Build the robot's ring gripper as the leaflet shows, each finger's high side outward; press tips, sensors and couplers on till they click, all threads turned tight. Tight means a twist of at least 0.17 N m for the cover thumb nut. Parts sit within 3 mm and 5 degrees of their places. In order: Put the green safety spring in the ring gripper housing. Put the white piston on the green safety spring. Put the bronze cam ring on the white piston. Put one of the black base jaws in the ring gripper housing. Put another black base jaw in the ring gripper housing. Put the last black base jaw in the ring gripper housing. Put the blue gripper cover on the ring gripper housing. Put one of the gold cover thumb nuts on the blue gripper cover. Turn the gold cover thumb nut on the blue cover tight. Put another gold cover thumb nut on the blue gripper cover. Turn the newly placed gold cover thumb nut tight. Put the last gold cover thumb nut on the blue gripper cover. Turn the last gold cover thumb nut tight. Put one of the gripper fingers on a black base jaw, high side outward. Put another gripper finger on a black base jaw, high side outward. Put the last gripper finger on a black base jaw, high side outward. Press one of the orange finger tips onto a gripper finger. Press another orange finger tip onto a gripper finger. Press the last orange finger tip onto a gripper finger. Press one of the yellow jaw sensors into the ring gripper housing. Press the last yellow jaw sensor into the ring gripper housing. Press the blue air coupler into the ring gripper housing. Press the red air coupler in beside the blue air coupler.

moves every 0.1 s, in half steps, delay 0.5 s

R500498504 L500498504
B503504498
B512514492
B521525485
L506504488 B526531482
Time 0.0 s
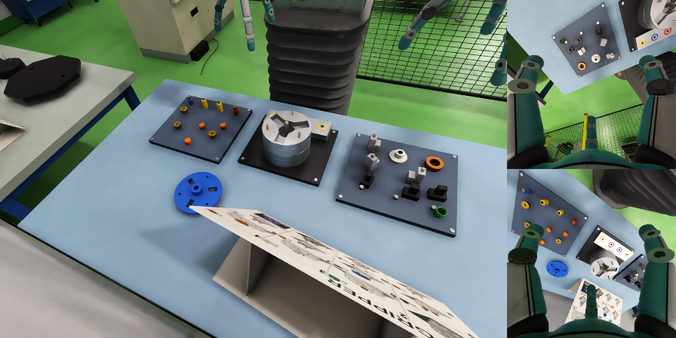C553 R483577420500600500593500464142t500418647i571541647m429541647e422538447 L572559349500600500407500536142t500582647i571459647m429459647e626521390

B523529485
B515519491
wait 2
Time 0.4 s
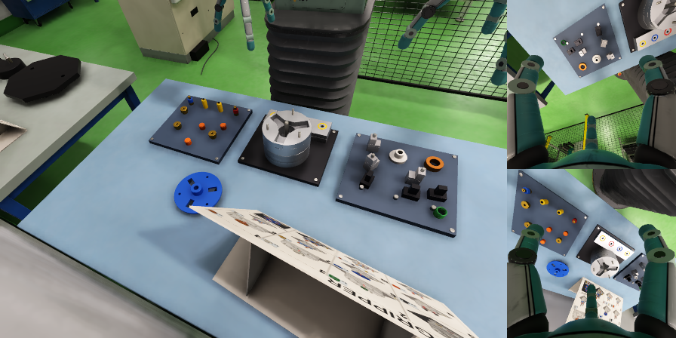C553 R485576415501600500592499461142t500418647i571541647m429541647e424538444 L571558341500600500408500539142t500582647i571459647m429459647e626521382

hold
hold
hold
hold
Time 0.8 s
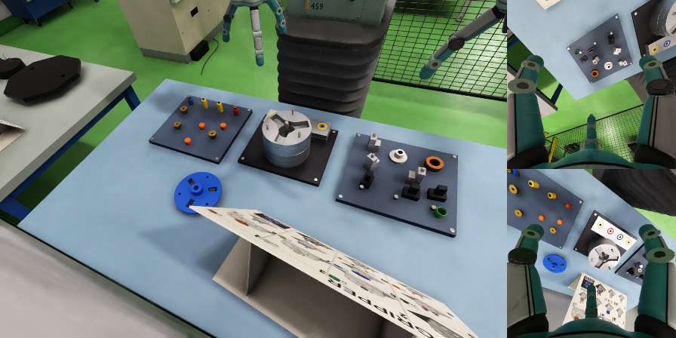C553 R489577406500600501591501459142t500418647i571541647m429541647e428538438 L574560330499600501409499541142t500582647i571459647m429459647e629521370

hold
hold
hold
hold
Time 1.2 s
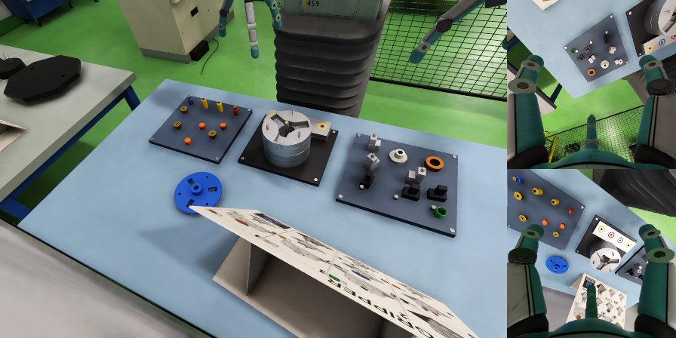C553 R487576409501600500591499459142t500418647i571541647m429541647e428538438 L572558334500600500409500541142t500582647i571459647m429459647e628521371

hold
hold
hold
R500498500
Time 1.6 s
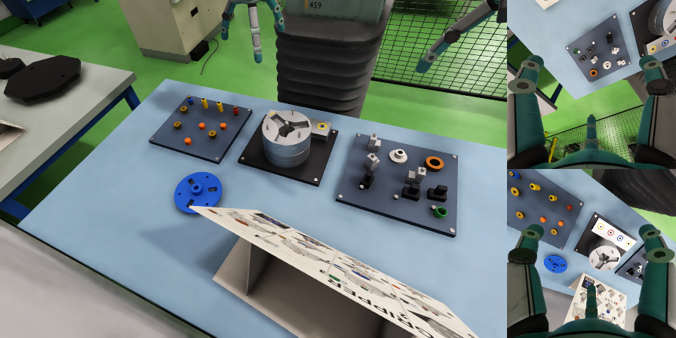C553 R488577408500600500591500459142t500418647i571541647m429541647e428538438 L573559332500600500409500541142t500582647i571459647m429459647e629521371

R496504496500498500500t500508500i493496500m507496500 L502508502t500492500i493504500m507504500
R485514483500494500500t500512500i490494500m510494500 L508526500t500488500i489506500m511506500
R471528465500490500500t500511500i491495500m509495500 L514550491500498500500t500489500i490506500m510506500
R460542445500488500500t500508499i491495499m509495499 L517574485500496500500t500492500i491505500m509505500
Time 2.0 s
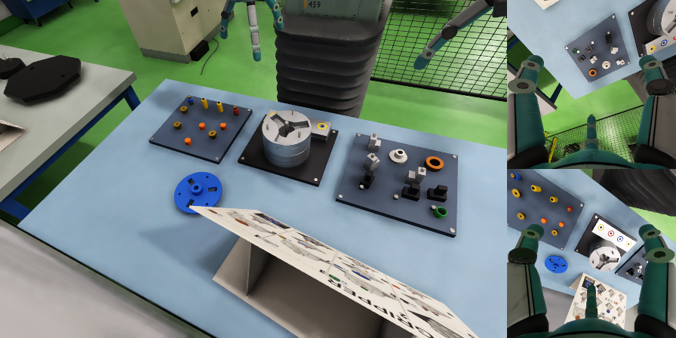C553 R488577408500600500591500459142t500418647i571541647m429541647e428538438 L573559332500600500409500541142t500582647i571459647m429459647e628521371

R451552432500486500500t500506500i491495500m509495500 L521590481t500494500i490506500m510506500
R447556426498484500500t500505500i491495500m509495500 L523598479500496500500t500495500i490506500m510506500
R447558426498482500500t500506500i490494500m510494500 L525602479500496500500t500494500i491505500m509505500
R445558426498482500500t500507500i490494500m510494500 L525602481t500493500i490506500m510506500
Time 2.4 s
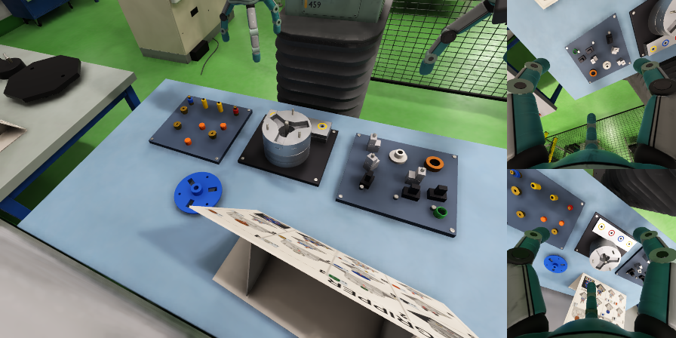C553 R485579404500600500592500462123t500431647i560535647m440535647e428539438 L574564331500600500409500540123t500570647i560465647m440465647e630523370

R445558426498482500500t500508500i490494500m510494500 L525602481500496500500t500492500i490506500m510506500
R445558426498482502500t500508500i490494500m510494500 L525602481t500492500i490506500m510506500
R447558426498482502500t500508500i490494500m510494500 L525602479498496500500t500491500i490506500m510506500
R447556426498482502500t500508500i490494500m510494500 L525602479498496500500t500491500i490506500m510506500
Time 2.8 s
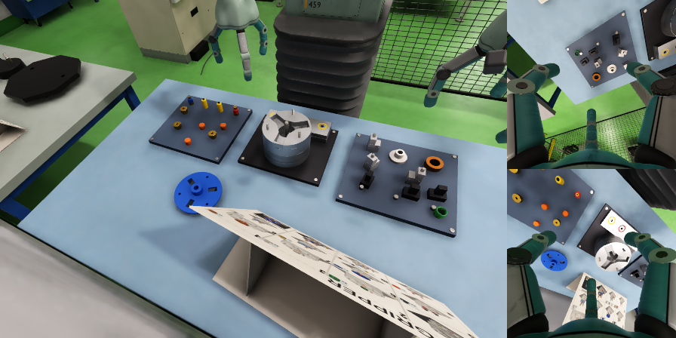C553 R478588393501600501595500470100t500438647i548528647m452528647e426543439 L578579327500600500408500538100t500562647i548472647m452472647e634532368

R445558426498482500500t500508500i489494500m511494500 L525600479t500492500i489506500m511506500
R445556426498482500500t500511500i489494500m511494500 L525600481500496500500t500488500i489506500m511506500
R445558426498482500500t500512500i495497500m505497500 L523596481500496500500t500488500i490506500m510506500
R445558426498484500500t500512500i496498500m504498500 L521592483500496500500t500487500i495503500m505503500
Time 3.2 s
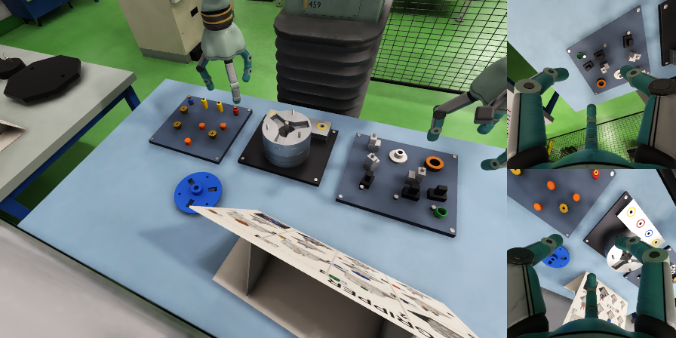C553 R471596382500600500598500478077t500447647i538522647m462522647e427547437 L581593324500600501407500537077t500553647i538478647m462478647e637542367

R447558424498482502500t500512500 L519584485t500487499i496502499m504502499
R445556426498482502500t500505499i490494497m510494497 L516572489t500496499i494503498m506503498
R447558426500482502500t500503500i499499500m501499500 L512554494498498500500t500490496i485509493m515509493
R447556426498484500500t500502500 L506532498t500498500i499501500m501501500
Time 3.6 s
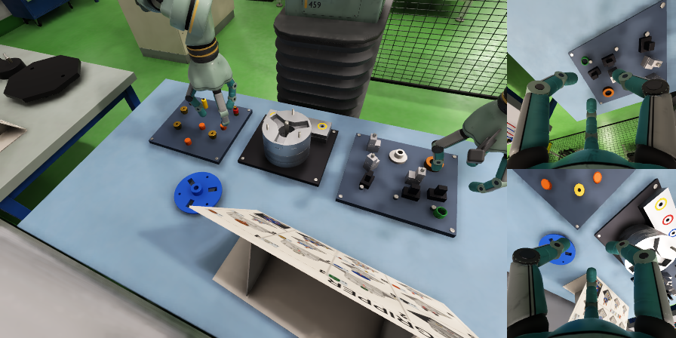C553 R461606369501600500599499489050t500462647i526515647m474515647e429551433 L585611320500600501406500535045t500537647i524486647m476486647e639550366

R449556430498484500500 Lt500490497i492505496m508505496
R449554434498484500500 Lt500501502i508496503m492496503
R456552442498486502500 Lt500501502
R464548451498488502500 Lt500503502
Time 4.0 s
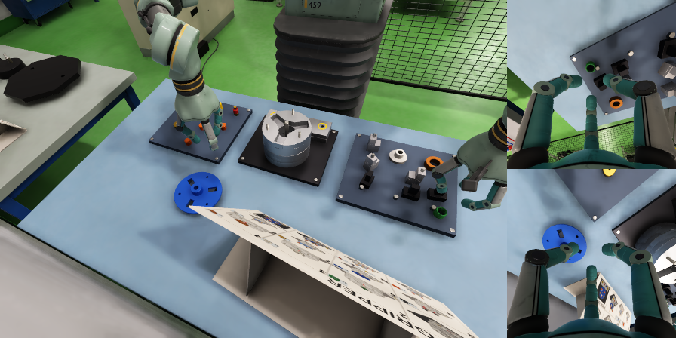C553 R454614358500600501600500497036t500470646i521512646m479512646e435556426 L588622318500600501406500534028t500527645i517490645m483490645e640556366

R475538467498492502500
Li501499501m499499501
hold
hold
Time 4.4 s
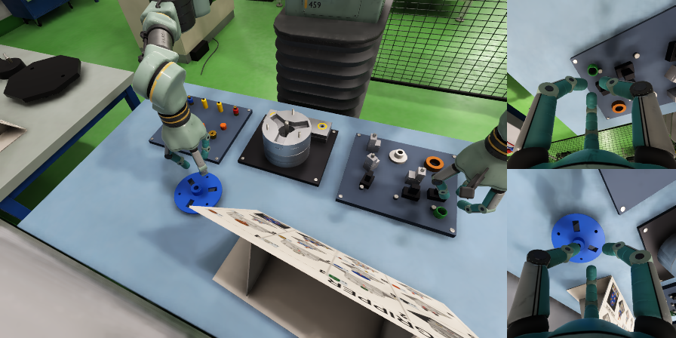C553 R446623347501600501600499506039t500472647i524514647m476514647e445561418 L588624318500600500406500533028t500524646i518490645m482490645e640558366

hold
hold
hold
hold
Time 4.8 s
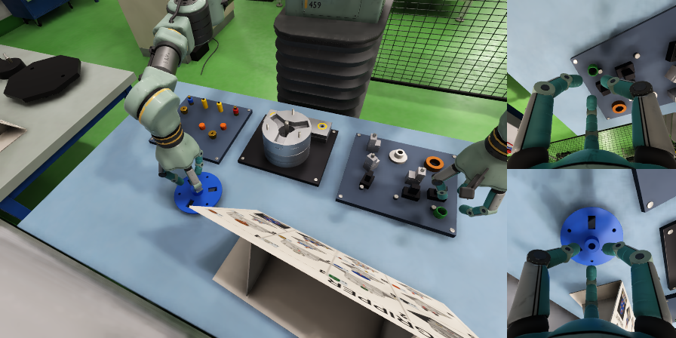C553 R443628342500600500600500509039t500472647i524514647m476514647e453564412 L588624318500600500406500533033t500524646i521488647m479488647e640558366

hold
L498494506
hold
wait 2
L498496504
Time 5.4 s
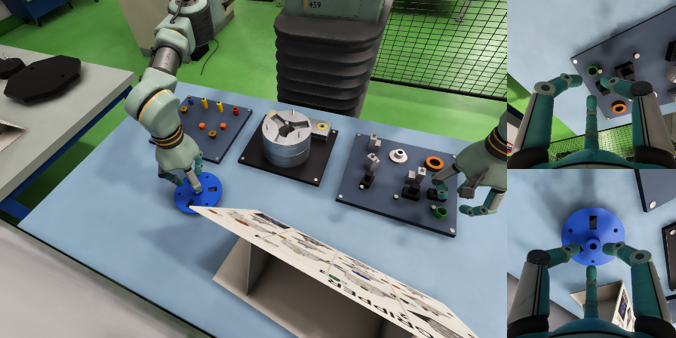C553 R443629342500600500600500509039t500472647i524514647m476514647e453564412 L588624318500600500406500533033t500524646i521488647m479488647e640558366

hold
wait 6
L498500502500506500500
L496508502500510500500
L496528502500514500500
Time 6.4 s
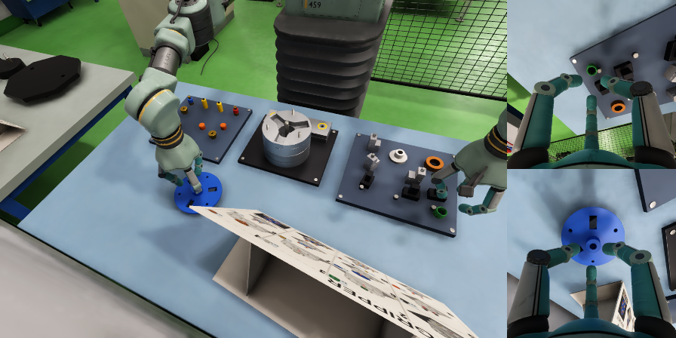C553 R443629342500600500600500509039t500472647i524514647m476514647e453564412 L588624318500600500406500533033t500524646i521488647m479488647e640557366

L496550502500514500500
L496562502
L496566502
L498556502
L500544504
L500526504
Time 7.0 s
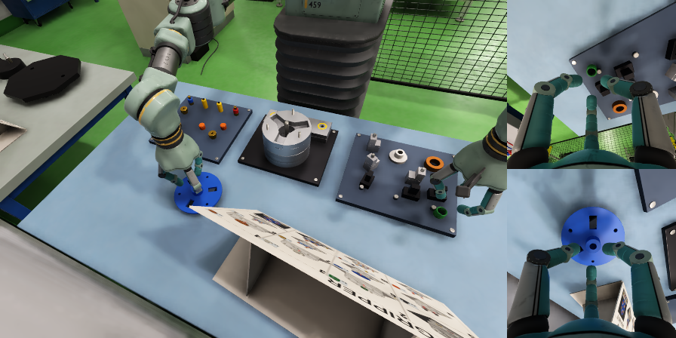C553 R443629342500600500600500509039t500472647i524514647m476514647e453564412 L587627318500600500408500539033t500524646i521488647m479488647e640559366

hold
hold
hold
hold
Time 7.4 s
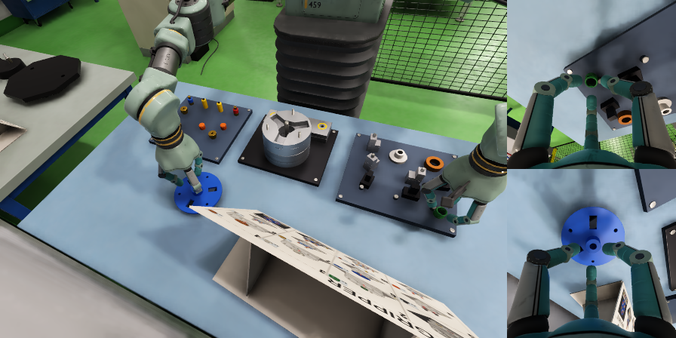C553 R443629342500600500600500509039t500472647i524514647m476514647e453564412 L587636318500600500409500541033t500524646i521488647m479488647e638564365

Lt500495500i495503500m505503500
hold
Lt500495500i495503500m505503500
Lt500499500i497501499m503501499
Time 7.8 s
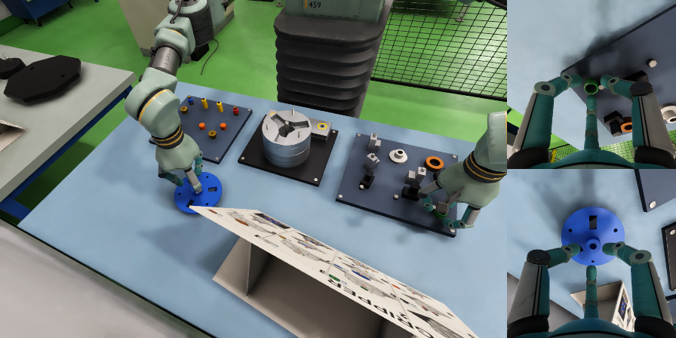C553 R443629342500600500600500509039t500472647i524514647m476514647e453564412 L587639318500600500409500541033t500524646i521488647m479488647e638565365

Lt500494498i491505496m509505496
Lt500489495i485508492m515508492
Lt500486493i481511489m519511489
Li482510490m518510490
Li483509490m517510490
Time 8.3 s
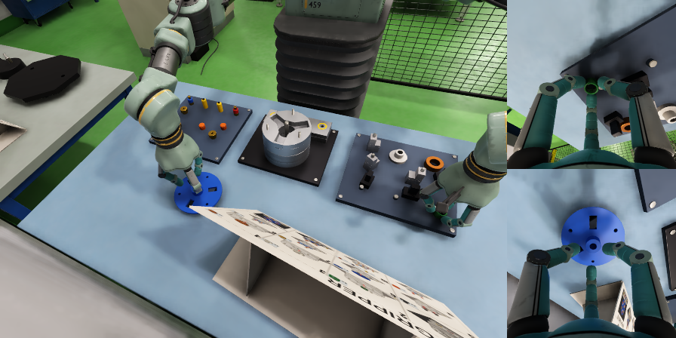C553 R443629342500600500600500509039t500472647i524514647m476514647e453564412 L587639318500600500409500541022t500519646i517491647m483491647e638565365

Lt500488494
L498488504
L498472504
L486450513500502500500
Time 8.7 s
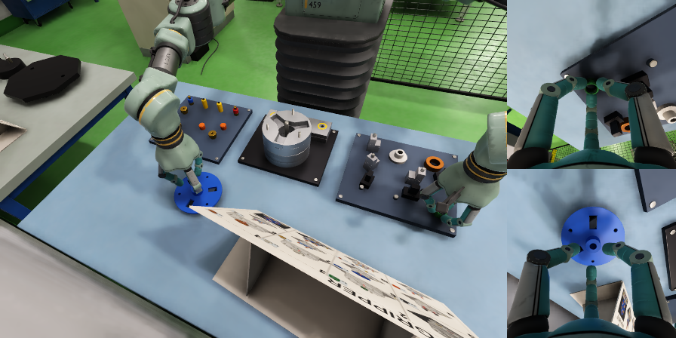C553 R443629342500600500600500509039t500472647i524514647m476514647e453564412 L587639318500600500409500541018t500517645i514492646m486492646e638565365

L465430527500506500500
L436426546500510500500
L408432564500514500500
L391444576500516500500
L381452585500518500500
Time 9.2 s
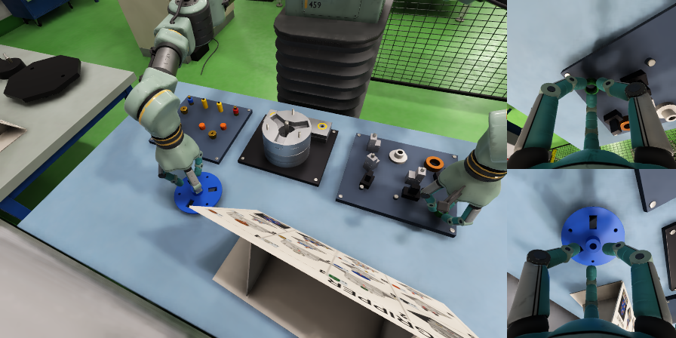C553 R443629342500600500600500509039t500472647i524514647m476514647e453564412 L587636318500600500409500541018t500517645i514492646m486492646e639563365

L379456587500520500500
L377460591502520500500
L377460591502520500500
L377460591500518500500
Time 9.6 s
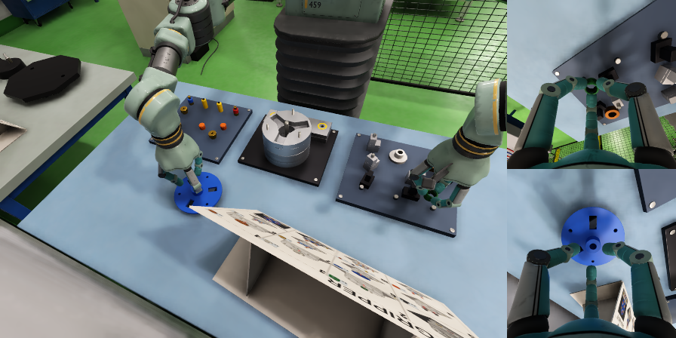C553 R443629342500600500600500509039t500472647i524514647m476514647e453564412 L573625328500600500412500548018t500517645i514492646m486492646e635558363

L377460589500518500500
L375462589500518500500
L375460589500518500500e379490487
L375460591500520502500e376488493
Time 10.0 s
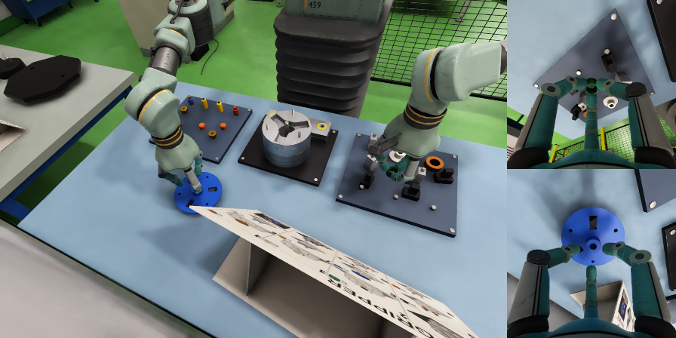C553 R443629342500600500600500509039t500472647i524514647m476514647e453564412 L554619341500600500418500557018t500517645i514492646m486492646e624555360

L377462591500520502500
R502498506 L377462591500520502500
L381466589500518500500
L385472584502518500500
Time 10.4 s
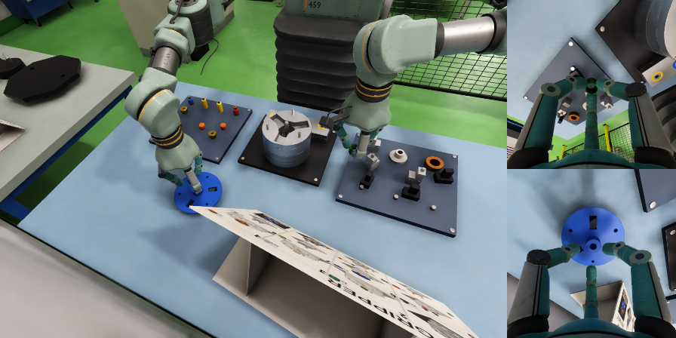C553 R443629342500600500600500509039t500472647i524514647m476514647e453564412 L537614352500600500423500564018t500517645i514492646m486492646e607552356

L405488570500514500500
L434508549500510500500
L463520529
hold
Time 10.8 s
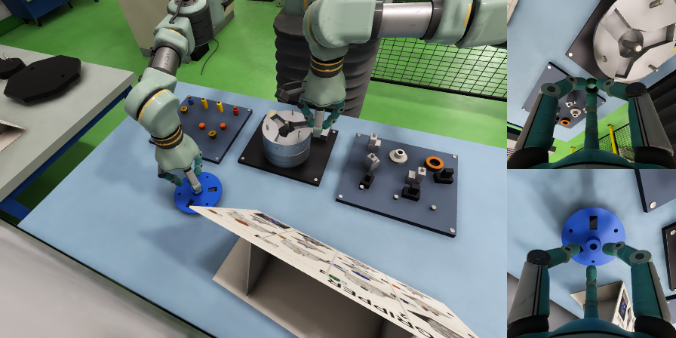C553 R443629342500600500600500509039t500472647i524514647m476514647e453564412 L518609365500600500430500571018t500517645i514492646m486492646e588549357

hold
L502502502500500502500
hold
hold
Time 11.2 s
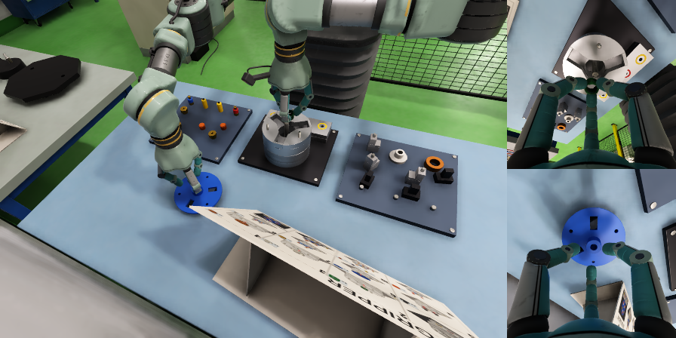C553 R443629342500600500600500509039t500472647i524514647m476514647e453564412 L505609375501600500435500576018t500517645i514492646m486492646e574548360

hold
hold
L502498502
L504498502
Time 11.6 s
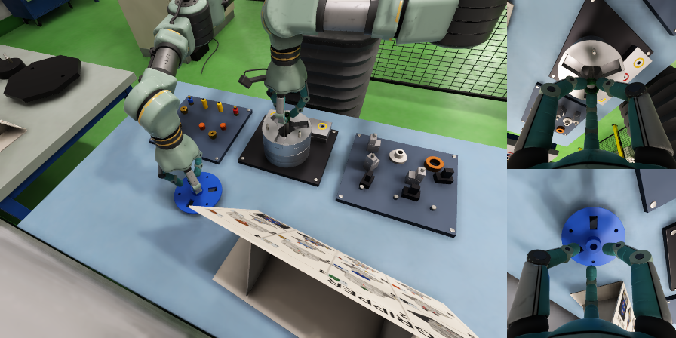C553 R443629342500600500600500509039t500472647i524514647m476514647e453564412 L505610375500600500435500576018t500517645i514492646m486492646e573550360

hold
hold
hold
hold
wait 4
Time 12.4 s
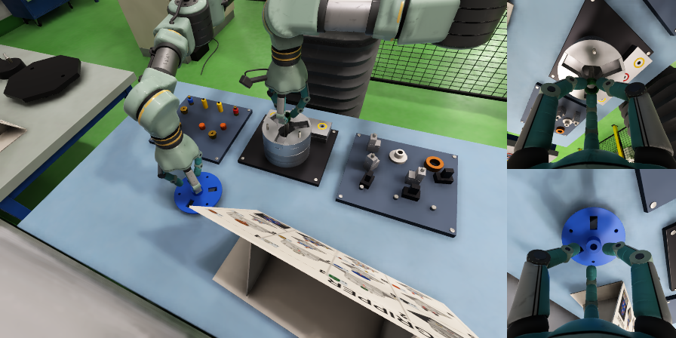C553 R443629342500600500600500509039t500472647i524514647m476514647e453564412 L505610375500600500435500576018t500517645i514492646m486492646e574550359

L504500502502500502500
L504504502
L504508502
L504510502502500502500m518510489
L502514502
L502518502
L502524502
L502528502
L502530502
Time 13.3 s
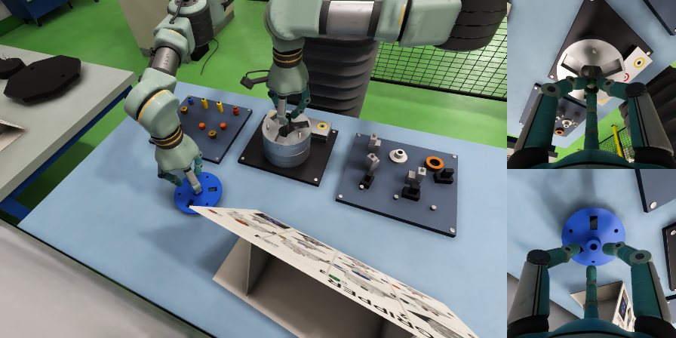C553 R443629342500600500600500509039t500472647i524514647m476514647e453564412 L505612375499600501435498576018t500517645i514492646m486492646e575551359

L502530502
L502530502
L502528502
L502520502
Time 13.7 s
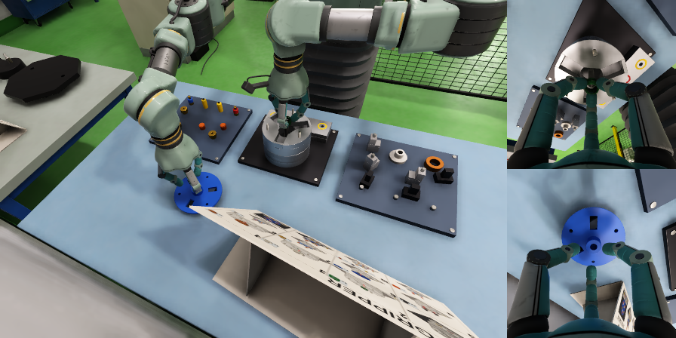C553 R443629342500600500600500509039t500472647i524514647m476514647e453564412 L505616375499600502435498576017t500517645i514492646m486492646e575554359

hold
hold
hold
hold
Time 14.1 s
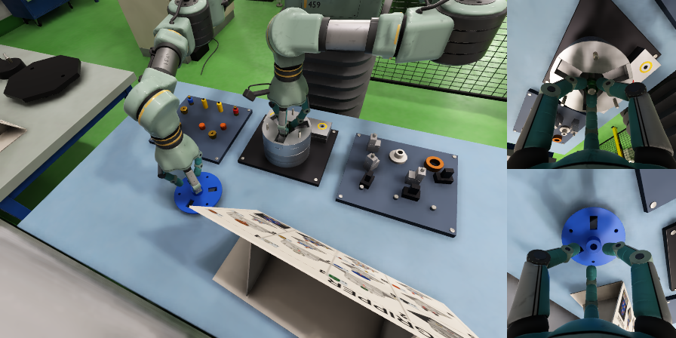C553 R443629342500600500600500509039t500472647i524514647m476514647e453564412 L505620375499600502435498576017t500517645i514492646m486492646e575557359

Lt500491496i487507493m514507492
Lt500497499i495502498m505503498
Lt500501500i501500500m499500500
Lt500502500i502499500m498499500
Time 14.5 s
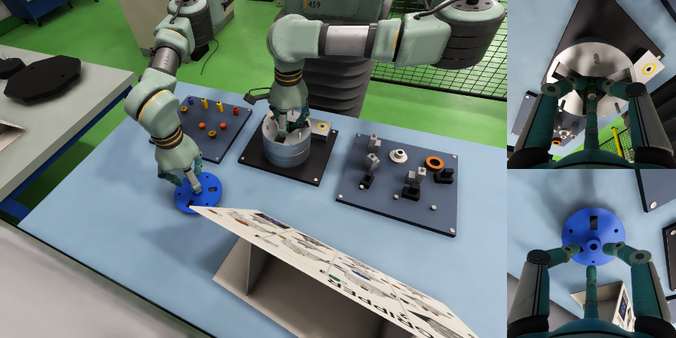C553 R443629342500600500600500509039t500472647i524514647m476514647e453564412 L505622375499600502435498576018t500517646i514492646m486492646e575558359

Lt500503500i502499500m498498500
Li502499500m498499500
Li502498500m498499500
Lt500501500i502498500m498499500
L500494502t500502500i502498500m498499500
L502480502m498499500e500500500
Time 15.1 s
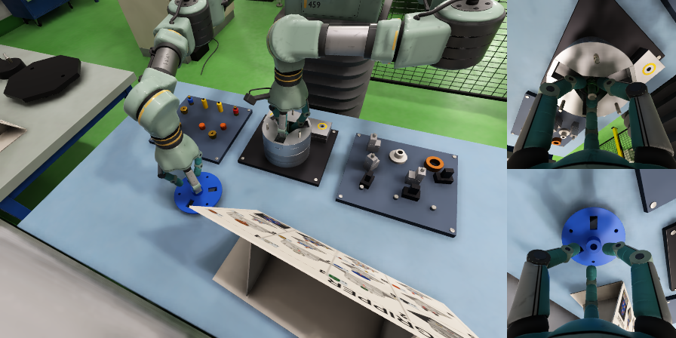C553 R443629342500600500600500509039t500472647i524514647m476514647e453564412 L505622375499600502435498576022t500519646i516491646m484491646e575558359

L506462502
L526440497
L554430492
L587444485
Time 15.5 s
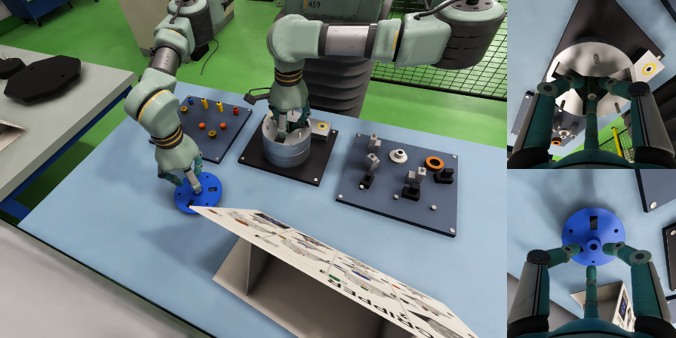C553 R443629342500600500600500509039t500472647i524514647m476514647e453564412 L505622375499600502435498576028t500522646i519489646m481489646e575558359

L613470480
L629496477
L637512477500500498500
L639520477
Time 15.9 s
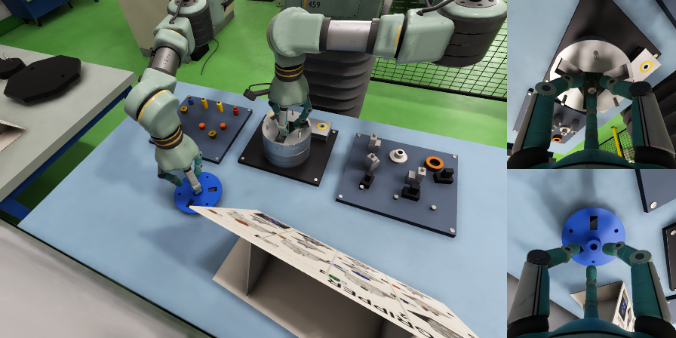C553 R443629342500600500600500509039t500472647i524514647m476514647e453564412 L508615374498600502435498576030t500523646i520488646m480489646e578554358

L639522477498500498500
L637524477
L637524477
L637524477500500498500
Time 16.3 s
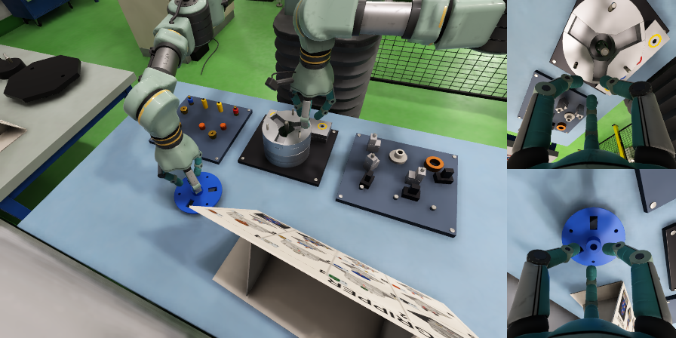C553 R443629342500600500600500509039t500472647i524514647m476514647e453564412 L526612371498600501435498576030t500523646i520488646m480489646e596552356

L637524477
L631524477
L621524479
L599526484498500498500
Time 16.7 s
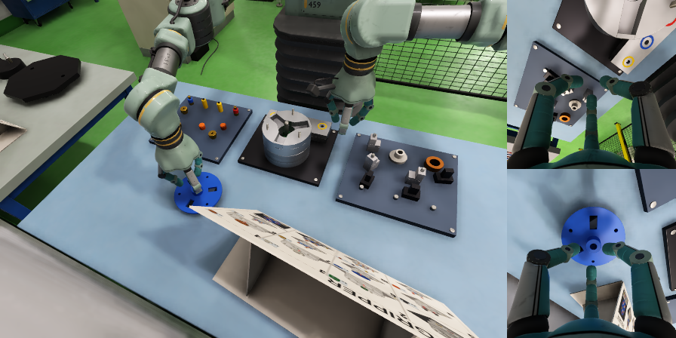C553 R443629342500600500600500509039t500472647i524514647m476514647e453564412 L545615367499600501435499576030t500523646i520488646m480489646e618554358

L576524489
L546518494
hold
L508502502
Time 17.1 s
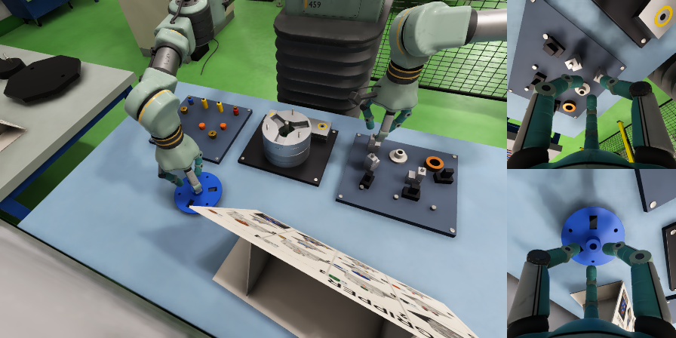C553 R443629342500600500600500509039t500472647i524514647m476514647e453564412 L568620362499600501435499576030t500523646i520488646m480489646e639556365

hold
hold
hold
hold
